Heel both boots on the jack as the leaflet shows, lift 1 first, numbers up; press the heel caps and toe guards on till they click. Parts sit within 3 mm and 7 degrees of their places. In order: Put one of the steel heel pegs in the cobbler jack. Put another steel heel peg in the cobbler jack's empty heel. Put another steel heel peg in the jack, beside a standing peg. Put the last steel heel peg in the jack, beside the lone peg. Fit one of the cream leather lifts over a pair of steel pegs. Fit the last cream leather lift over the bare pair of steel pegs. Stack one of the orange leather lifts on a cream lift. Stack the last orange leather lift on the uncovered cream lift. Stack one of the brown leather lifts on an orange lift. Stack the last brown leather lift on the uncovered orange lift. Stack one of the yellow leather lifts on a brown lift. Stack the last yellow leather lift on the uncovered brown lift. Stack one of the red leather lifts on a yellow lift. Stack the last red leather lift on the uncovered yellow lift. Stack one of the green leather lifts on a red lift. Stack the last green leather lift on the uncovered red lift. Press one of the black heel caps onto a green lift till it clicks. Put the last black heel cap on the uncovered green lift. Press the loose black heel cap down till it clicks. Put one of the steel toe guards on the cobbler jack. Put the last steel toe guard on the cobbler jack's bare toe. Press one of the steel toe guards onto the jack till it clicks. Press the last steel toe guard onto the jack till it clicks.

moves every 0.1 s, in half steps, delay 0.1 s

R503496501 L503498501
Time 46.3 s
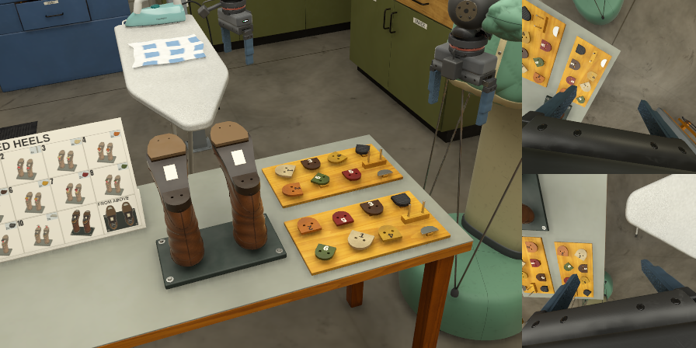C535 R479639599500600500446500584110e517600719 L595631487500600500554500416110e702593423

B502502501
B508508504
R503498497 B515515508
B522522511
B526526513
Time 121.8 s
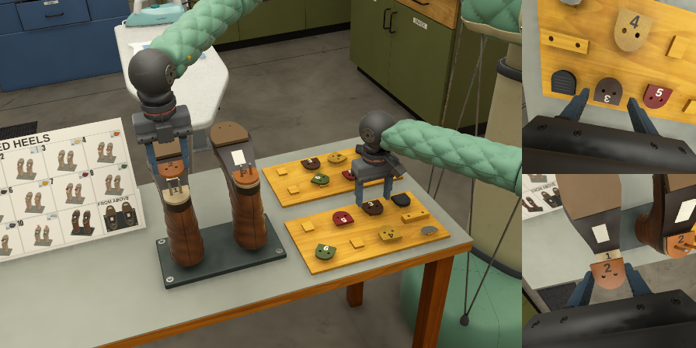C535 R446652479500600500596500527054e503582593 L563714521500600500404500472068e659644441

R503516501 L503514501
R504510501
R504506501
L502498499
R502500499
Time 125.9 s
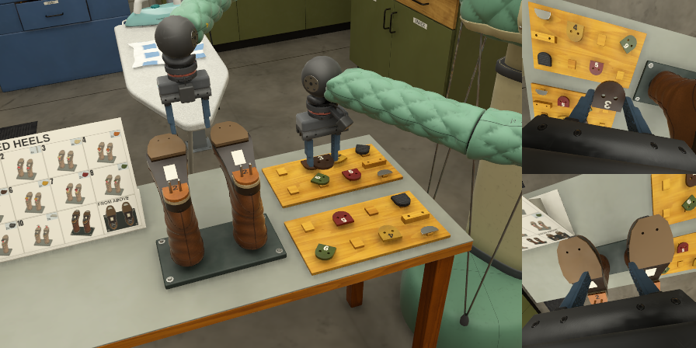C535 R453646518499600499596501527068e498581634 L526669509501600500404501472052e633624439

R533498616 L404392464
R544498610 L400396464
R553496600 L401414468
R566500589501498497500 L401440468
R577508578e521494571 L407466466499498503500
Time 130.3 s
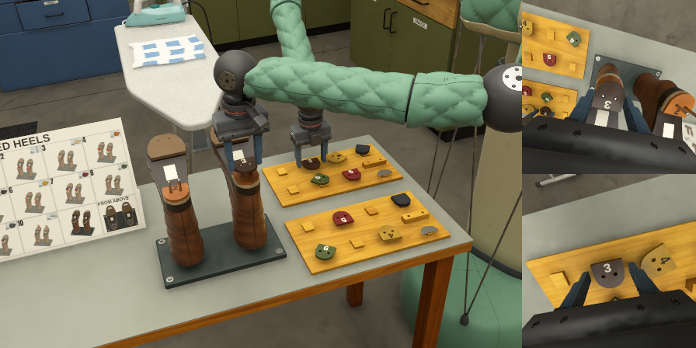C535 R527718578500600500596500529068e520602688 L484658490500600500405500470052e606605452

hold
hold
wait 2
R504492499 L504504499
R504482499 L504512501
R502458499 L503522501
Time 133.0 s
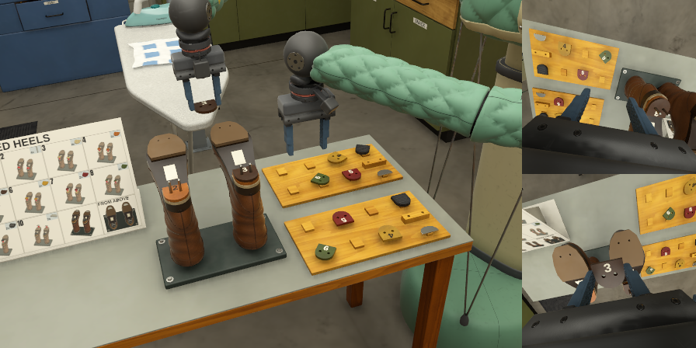C535 R461636518501600500596499529052e498577643 L521653492499600500403499475066e630610432

R459516393 L612586504501504497500
R459516398 L612600504501504497500
R458514402 L611604507500504500500
R459512415 L613608506500504500500
R465508434 L606606506500504500500
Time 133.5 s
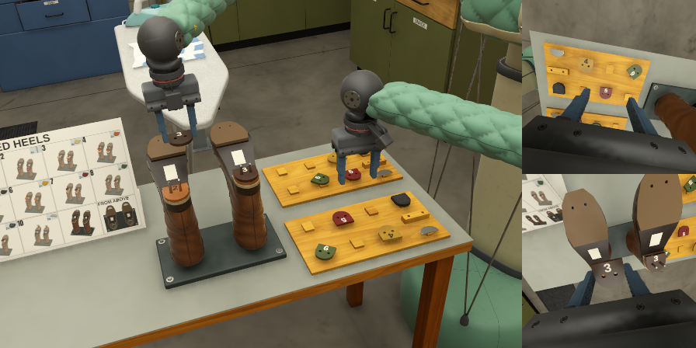C535 R449640491501600500596499529052e499578612 L550677493499600500402499478066e654622426

R477504459 L593606505500504500500
R489502481 L576604504500504500500
R495500498 L546582503500504500500
L525564504
L507536502500502500500
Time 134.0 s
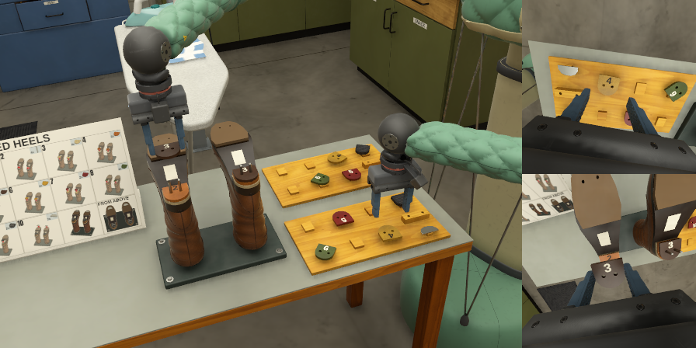C535 R445641483500600500596500528052e501578599 L568702494500600500402500482066e674632426

L504518501
hold
hold
hold
hold
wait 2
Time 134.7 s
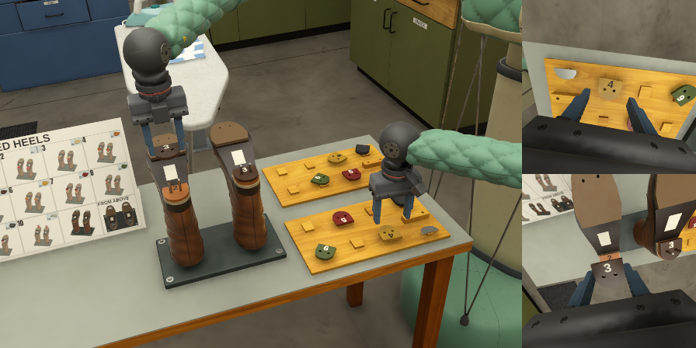C535 R445641483500600500596500529052e501578598 L569706494500600500402500482066e675634427

R503498501 L499498503
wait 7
R503496501
hold
R504500499 L503500501500498500500
R504506494 L502504499500496500500
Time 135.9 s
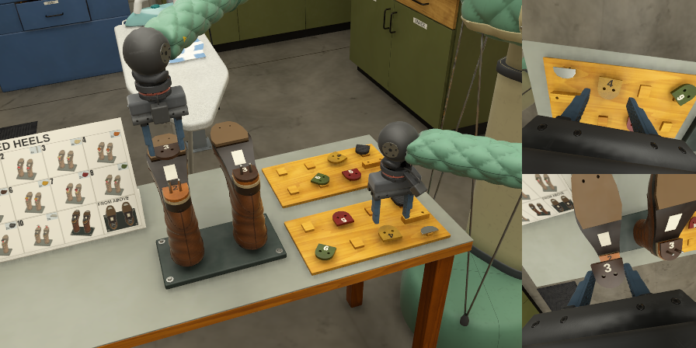C535 R444642483500600500596500529052e501578598 L568706494500600500402500482066e674634427

R508520487500502500500 L502514499500494500500e489504506
R510534480 L500524500500494500500
R508544482501502502500 L500534500
R507546489501502502500 L502540499
R505538496 L503536501
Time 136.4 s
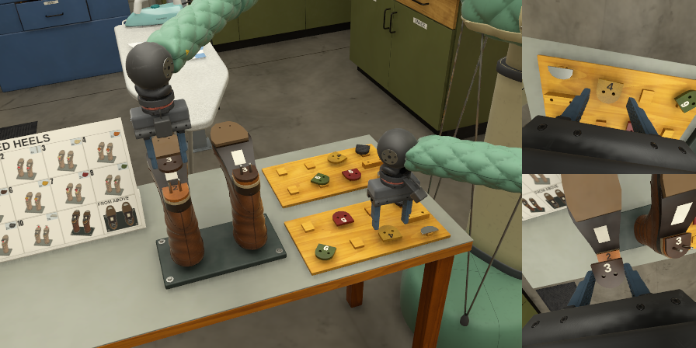C535 R445649480500600500596500527052e503581594 L568711494500600500402500478066e674636428

R503528501 L503526501
R501516504 L503514501
R503512503 L501506502
R503506501 L501500502
R503504501
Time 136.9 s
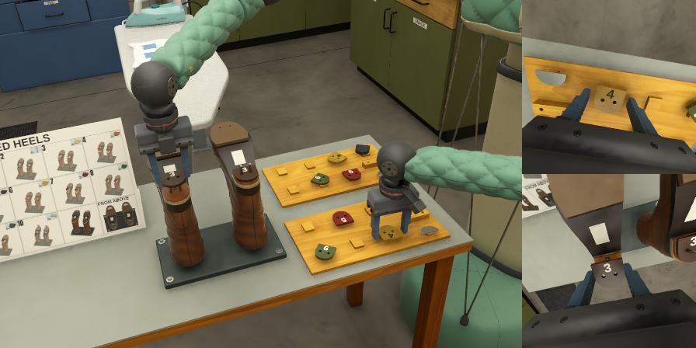C535 R446657479500600500596500527052e504584592 L568718494500600500402500478066e675638430

hold
R503498501
L503498501500500500473
hold
hold
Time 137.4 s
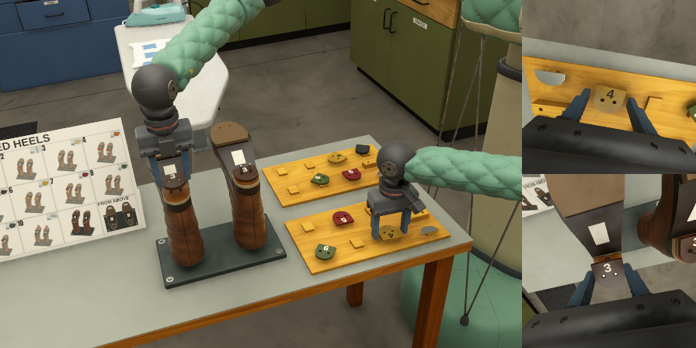C535 R446658479500600500596500527052e504585592 L568718494500600500402500478059e675638430

hold
hold
L500496500
hold
hold
L503498501
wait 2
L503498501
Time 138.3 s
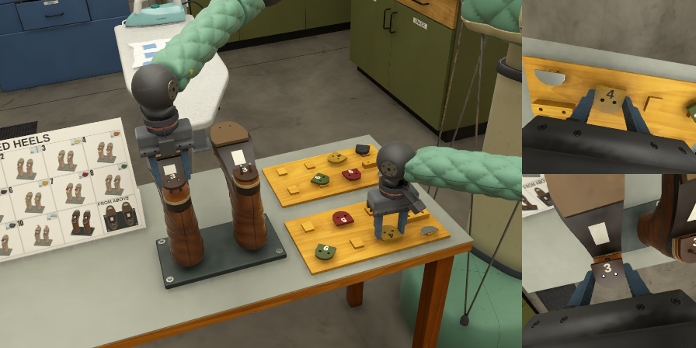C535 R446658479500600500596500527052e504585592 L568718494500600500402500478049e675638430

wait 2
R503504501
R503512501
R503522501
R503526501
R504518501
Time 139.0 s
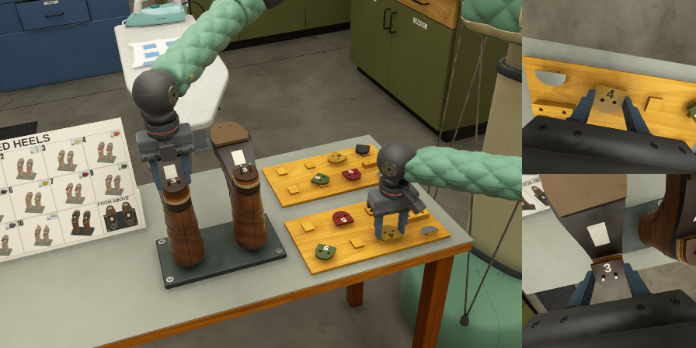C535 R446661479500600501596500527052e505586591 L569718494500600500402500478049e675638430

R504506501500500500514
hold
hold
hold
L503496501
L503488501
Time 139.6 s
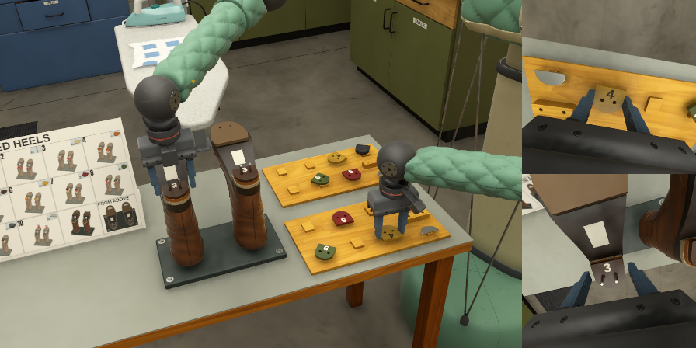C535 R446664479500600501596500527066e505587591 L569718494500600500402500478049e675638430

R501494502 L500476500
R503484501 L489444500500510500500
R503470503 L477414500500526500500e460460478
R505448507498502501500 L455390499500550500500e433438473
R510432516498504501500 L435378496500570500500
